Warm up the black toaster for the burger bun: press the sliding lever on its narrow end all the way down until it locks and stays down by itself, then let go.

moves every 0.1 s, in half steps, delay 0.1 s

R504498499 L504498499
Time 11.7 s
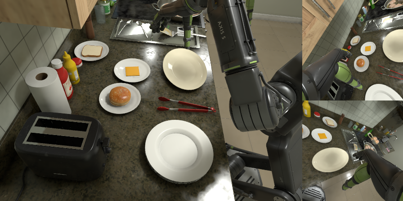C549 R596600454500600499435501576096t515488623i521606624m504606625r487607622l472604602e671571481 L523588392500600501566500425096t515512623i521394624m504394625r487393622l472396602e565586321

Lt507496501i500497499m500499500
Lt537474501i501491496m500491499r500496499
Lt557443487i503475486m500478495r499487495l497496497
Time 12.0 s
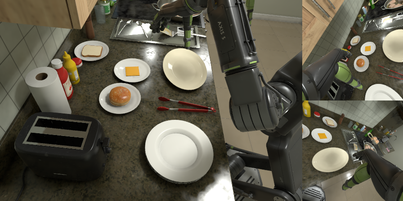C549 R596600454500600499435501576096t515488623i521606624m504606625r487607622l472604602e671571481 L523588392500600501566500425096t517511623i521394624m504394625r487393622l472396602e565586321

R502498502 L502496502t549419466i505470479m500462483r497472485l494491493
Lt509414453i504473478m500465480r496470480l490484486
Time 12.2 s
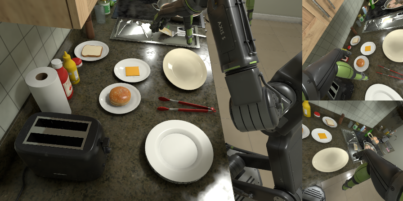C549 R596600454500600499435501576096t515488623i521606624m504606625r487607622l472604602e671571481 L523588392500600501566500425088t554487623i522384620m504383624r487388620l471395602e565586321

Lt485440465i503485485m500479484l491484485
Lt480470481i501495495m501492492r498491492l495493493
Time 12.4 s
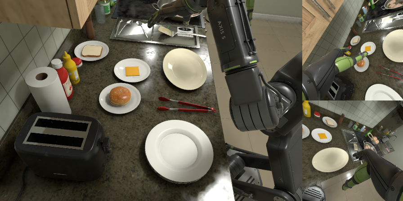C549 R596599454500600499435501576096t515488623i521606624m504606625r487607622l472604602e671571481 L523588392500600501566500425053t579428594i525365606m504355610r485366608l466388597e565586321

Lt489491495i499500500m500500499l498498497
Lt496506506i493523517m499525515r500511509l499501501
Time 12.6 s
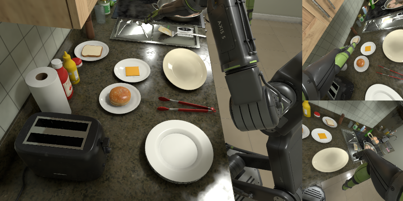C549 R596599454500600499435501576096t515488623i521606624m504606625r487607622l472604602e671571481 L523588392500600501566500425030t563400576i526361602m504350606r483358600l462381590e565586321

Lt493521512i491557526m499575515r502552521l502523512
Lt483535511i493577518m502599479r505591498l510562506
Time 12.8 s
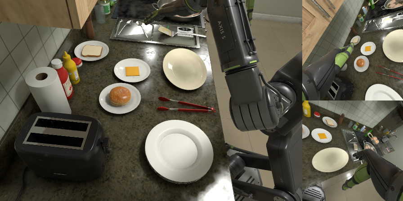C549 R596599454500600499435501576096t515488623i521606624m504606625r487607622l472604602e671571481 L523588392500600501566500425023t558400577i523368609m504355612r483360603l462383592e565586321

Lt471543501i497560504m503571454r506583459l515574476
Lt473536494i500532497m503529460r506545450l511549456
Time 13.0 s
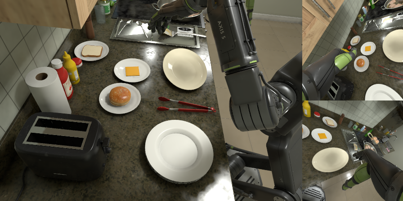C549 R596600454500600499435501576096t515488623i521606624m504606625r487607622l472604602e671571481 L523588392500600501566500425000t550418588i516416629m503428619r484415619l466412605e565586321

Lt483522494r502511470l507516468
Lm500502493l503501488
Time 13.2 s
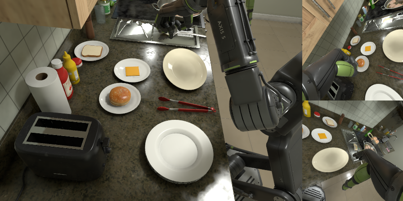C549 R596600454500600499435501576096t515488623i521606624m504606625r487607622l472604602e671571481 L523588392500600501566500425000t531445585i516446626m506455582r490459578l475461575e565586321

Li500503499m500500495r500500495l501500495
L499506496496494503500t498502499i501503499
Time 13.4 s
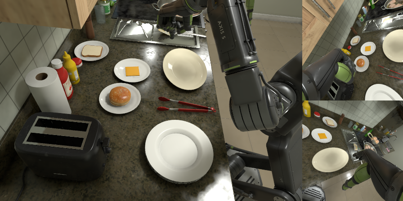C549 R596599454500600499435501576096t515488623i521606624m504606625r487607622l472604602e671571481 L523588392500600501566500425000t524454582i516447626m506457578r490460570l477462564e565586321

L494516491493484505500t497502499i501504499
L487526484489474508500
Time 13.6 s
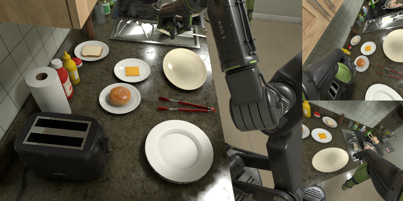C549 R596599454500600499435501576096t515488623i521606624m504606625r487607622l472604602e671571481 L523589392500600500567500426000t523454582i517450625m506456575r490460567l478462560e565586321

L482532479488468511500
L481536473486468513500
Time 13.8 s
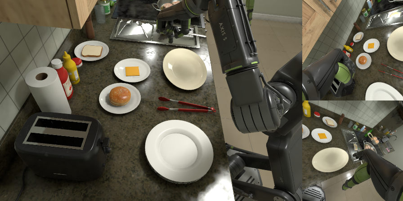C549 R596599454500600499435501576096t515488623i521606624m504606625r487607622l472604602e671571481 L521592390497600496574499432000t521456581i517452625m506456575r490460566l478462560e566587320

L477538466486466513500
L474540460488466512500
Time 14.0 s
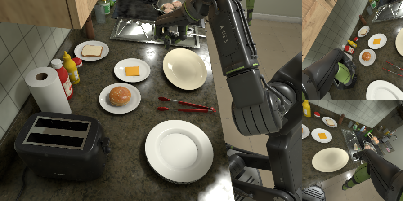C549 R596599454500600499435501576096t515488623i521606624m504606625r487607622l472604602e671571481 L518596387494599490581499442000t521456581i518452625m506456575r490460566l478462560e567587319

L471542457489466514500
L468542449489466516500
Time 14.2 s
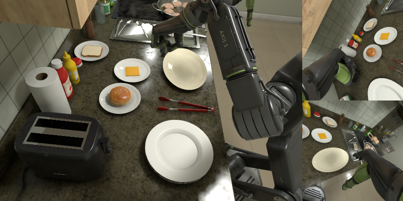C549 R596599454500600499435501576096t515488623i521606624m504606625r487607622l472604602e671571481 L515600383491598485588501453000t521456581i518452625m506456575r490460566l478462560e567589317

L466544439492466520500
L462546432496468521500
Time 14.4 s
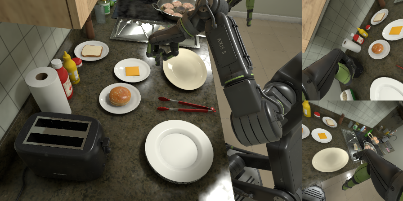C549 R596599454500600499435501576096t515488623i521606624m504606625r487607622l472604602e671571481 L512605377488597479593504464000t521456581i518452625m506456575r490460566l478462560e567592315

L460546428498470521500e493570465
L460546428500474522500e517550460
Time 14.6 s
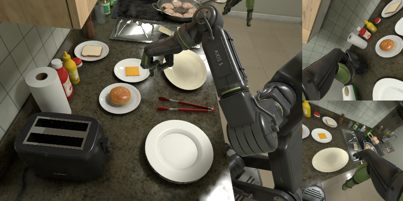C549 R596599454500600499435501576096t515488623i521606624m504606625r487607622l472604602e671571481 L507611369483596476596511476000t521456581i518452625m506456575r490460566l478462560e565599311

L464544430503478524500e540530454
L466540429505482524500e552518453
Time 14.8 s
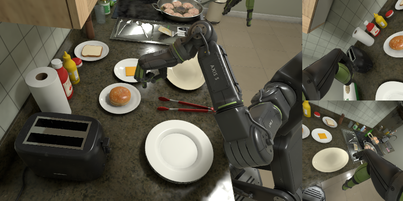C549 R596600454500600499435501576096t515488623i521606624m504606625r487607622l472604602e671571481 L502616362478594474597519485000t521456581i518452625m506456575r490460566l478462560e567605307

L462542428507484525500e560514454
L457546427512488528500
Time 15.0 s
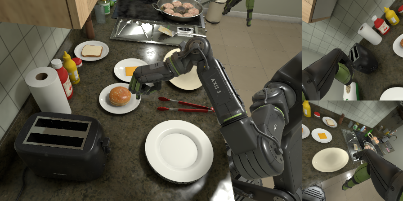C549 R596599454500600499435501576096t515488623i521606624m504606625r487607622l472604602e671571482 L498620354471592474596528492000t521456581i518452625m506456575r490460566l478462560e572607302

L456548429516492531500
L457548435519496533500
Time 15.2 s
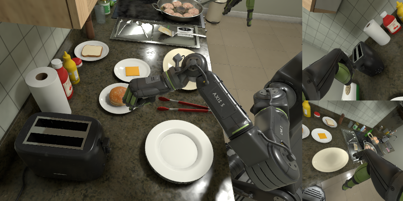C549 R596600454500600499435501576096t515488623i521606624m504606625r487607622l472604602e671571482 L493625346463590476592538498000t521456581i518452625m506456575r490460566l478462560e579609297

L461544448519502535500
L468540463519506533500
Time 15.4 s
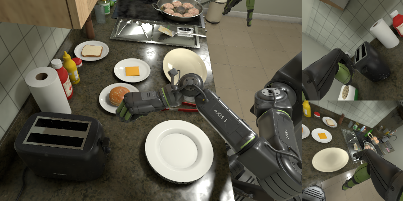C549 R596599454500600499435501576096t515488623i521606624m504606625r487607622l472604602e671571481 L488630339452586481587549503000t521456581i518452625m506456575r490460566l478462560e586611293

L475532476516508528500
L481524485512506522500
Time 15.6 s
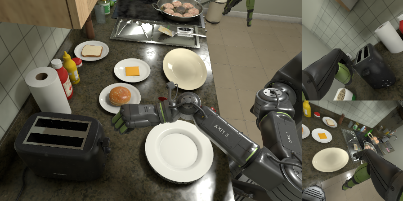C549 R596599454500600499435501576096t515488623i521606624m504606625r487607622l472604602e671571481 L484635335441580488580560505000t521456581i518452625m506456575r490460566l478462560e590615291

L491512496507504513500
L498502500
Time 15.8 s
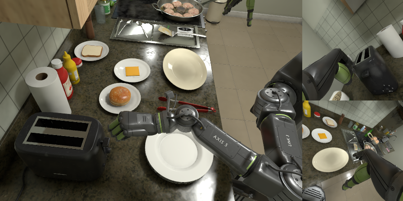C549 R596599454500600499435501576096t515488623i521606624m504606625r487607622l472604602e671571482 L481637333434575494575566505000t521456581i518452625m506456575r490460566l478462560e592620289

L502496502500500500500
L502496502
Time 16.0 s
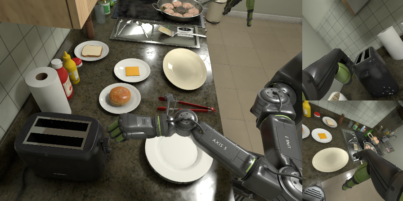C549 R596599454500600500435501576096t515488623i521606624m504606625r487607622l472604602e671571482 L480638333433574495574567505000t521456581i518452625m506456575r490460566l478462560e592621289

L500500502
L486510503
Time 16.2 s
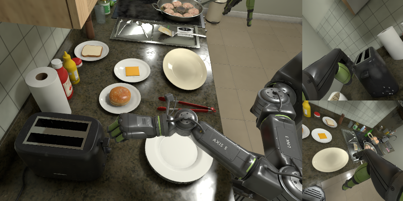C549 R596599454500600499435501576096t515488623i521606624m504606625r487607622l472604602e671571482 L481638333433574495574567506000t521456581i518452625m506456575r490460566l478462560e592621289

L473524505
L471534508
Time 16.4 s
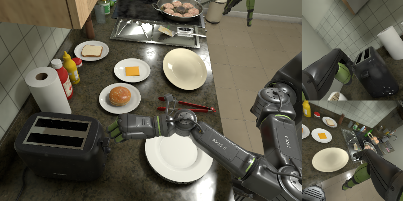C549 R596599454500600499435500576096t515488623i521606624m504606625r487607622l472604602e671571482 L479639333433574495574567506000t521456581i518452625m506456575r490460566l478462560e591621289

R500500502 L479538506
L491540504
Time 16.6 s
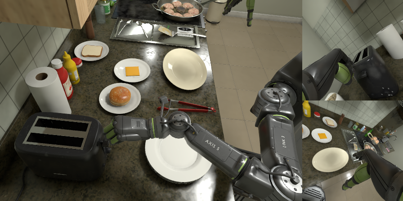C549 R596599454500600500435501576096t515488623i521606624m504606625r487607622l472604602e671571481 L476643334433574495574567505000t521456581i518452625m506456575r490460566l478462560e588623290

L500542502
L502546502
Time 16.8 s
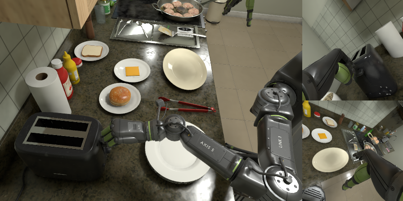C549 R596600454500600500435501576096t515488623i521606624m504606625r487607622l472604602e671571481 L474648334433574495574567505000t521456581i518452625m506456575r490460566l478462560e587624290

L502550502
L500558502i500501500
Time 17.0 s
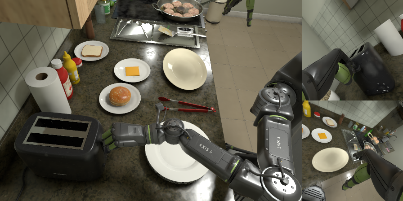C549 R596599454500600499435501576096t515488623i521606624m504606625r487607622l472604602e671571482 L475652334433574495574567505000t521456581i517451625m506456575r490460566l478462560e586626290

L498562500
L498562500i500503499
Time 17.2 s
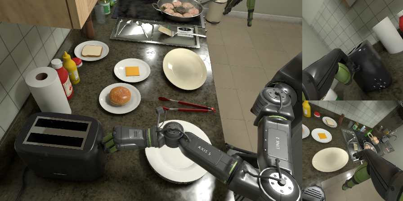C549 R597599454500600499435500576096t515488623i521606624m504606625r487607622l472604602e671571481 L475657334432574495573568505000t521456581i517450625m506456575r490460566l478462560e586628291

L498560500
L498554500i500504499
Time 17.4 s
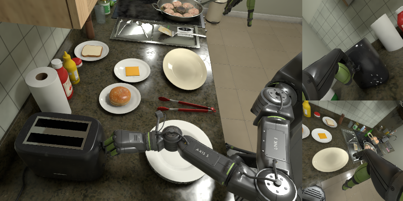C549 R597599454500600499435500576096t515488623i521606624m504606625r487607622l472604602e671571481 L475663334432573495573568505000t521456581i517450625m506456575r490460566l478462560e585630291

L498548500
L498526500i500504499
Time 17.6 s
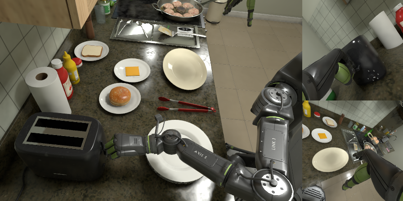C549 R596599454500600499435500576096t515488623i521606624m504606625r487607622l472604602e671571481 L475668334433574495574568505000t521456581i517450625m506456575r490460566l478462560e585631291

L502514502
hold
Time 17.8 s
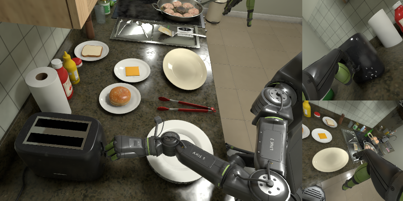C549 R596599454500600500435500576096t515488623i521606624m504606625r487607622l472604602e671571481 L475670334432573495573568505000t521456581i517450625m506456575r490460566l478462560e584632291

Li501505498
L496510501
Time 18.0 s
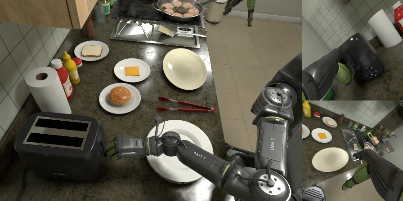C549 R597599454500600499435500576096t515488623i521606624m504606625r487607622l472604602e671571481 L475670334432573495573568505000t521456581i517450625m506456575r490460566l478462560e584632291

L498492500
L502470500
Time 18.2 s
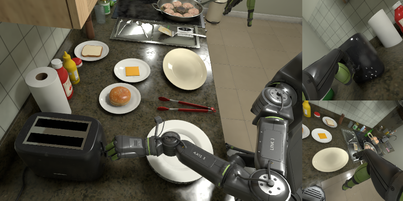C549 R597599454500600500435500576096t515488623i521606624m504606625r487607622l472604602e671571481 L475670334432573495573568505000t521456581i517451625m506456575r490460566l478462560e584632291

L514446499
L533422500i499498501
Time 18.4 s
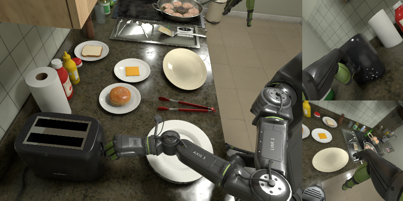C549 R596600454500600500435501576096t515488623i521606624m504606625r487607622l472604602e671571481 L475668334433574495574567505000t521456581i518455623m506456575r490460566l478462560e585631291

L549410499i499496501
L555406498i500499501
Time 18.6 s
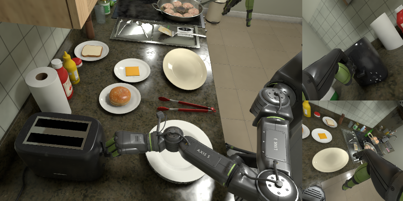C549 R596600454500600500435501576096t515488623i521606624m504606625r487607622l472604602e671571481 L477660333433574495574567505000t521457581i518455623m506456575r490460566l478462560e588628290

L554412496i500498501
L550420494
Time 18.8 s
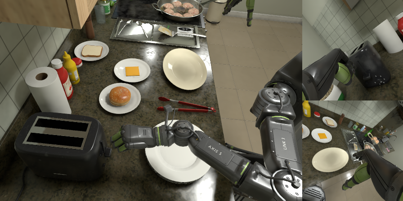C549 R596599454500600499435501576096t515488623i521606624m504606625r487607622l472604602e672571482 L483650333433574495574567505000t521456581i518454624m506456575r490460566l478462560e594624288

L540436496
L531452500
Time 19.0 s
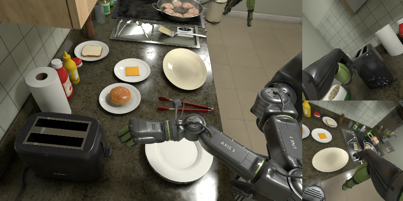C549 R596599454500600499435501576096t515488623i521606624m504606625r487607622l472604602e671571482 L489642332433574495574567506000t521456581i518453624m506456575r490460566l478462560e599620287

L516474501
hold
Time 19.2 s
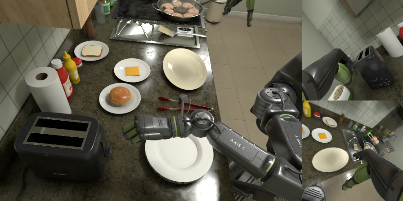C549 R596599454500600499435501576096t515488623i521606624m504606625r487607622l472604602e671571481 L492636332433574495574567506000t521456581i518453624m506456575r490460566l478462560e603617287

L500498502
hold
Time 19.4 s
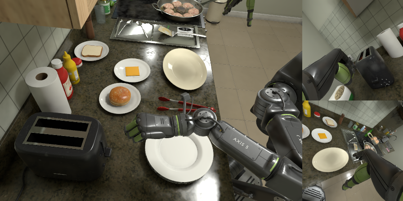C549 R596599454500600499435501576096t515488623i521606624m504606625r487607622l472604602e671571481 L493635332433574495574567506000t521456581i518453624m506456575r490460566l478462560e604616287

hold
hold
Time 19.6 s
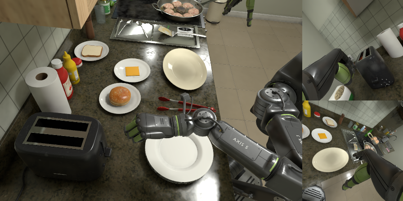C549 R596600454500600500435501576096t515488623i521606624m504606625r487607622l472604602e671571481 L493636332433574495574567506000t521456581i518453624m506456575r490460566l478462560e604616287

L503496504
L503494504
hold
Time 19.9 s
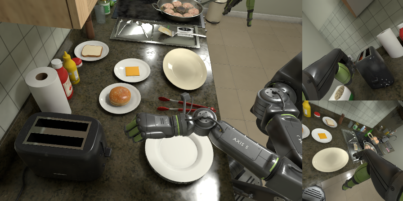C549 R596599454500600500435500576096t515488623i521606624m504606625r487607622l472604602e671571481 L493635332433574495574567506000t521456581i518453624m506456575r490460566l478462560e604616287

hold
hold
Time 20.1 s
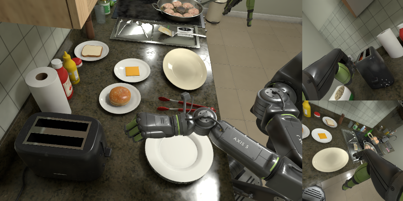C549 R596599454500600500435501576096t515488623i521606624m504606625r487607622l472604602e671571481 L493635332433574495574567506000t521456581i518453624m506456575r490460566l478462560e604616287

hold
hold
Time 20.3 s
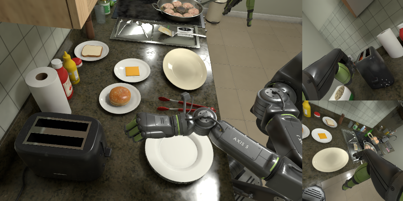C549 R596599454500600500435501576096t515488623i521606624m504606625r487607622l472604602e671571481 L493635332433574495574567506000t521456581i518453624m506456575r490460566l478462560e604616287

hold
hold
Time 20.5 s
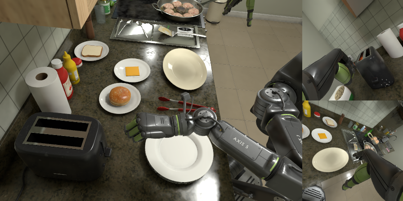C549 R596599454500600500435501576096t515488623i521606624m504606625r487607622l472604602e671571481 L493635332433574495574567506000t521456581i518453624m506456575r490460566l478462560e604616287

hold
hold
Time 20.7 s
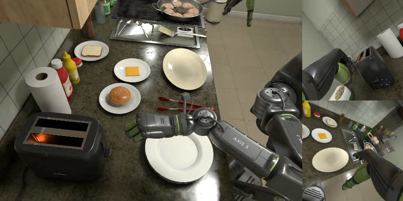C549 R596599454500600500435501576096t515488623i521606624m504606625r487607622l472604602e671571481 L493635332433574495574567506000t521456581i518453624m506456575r490460566l478462560e604616287

done
